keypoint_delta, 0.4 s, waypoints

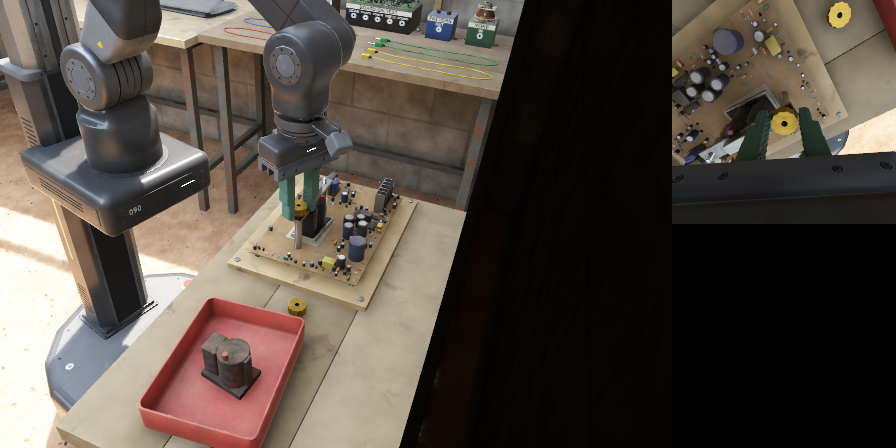R -31 431 624, 0 100 0, -74 0 -67, 30. Camera 1375, 3 59 80, 100 -6 0

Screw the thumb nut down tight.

R500501500493499494506499506
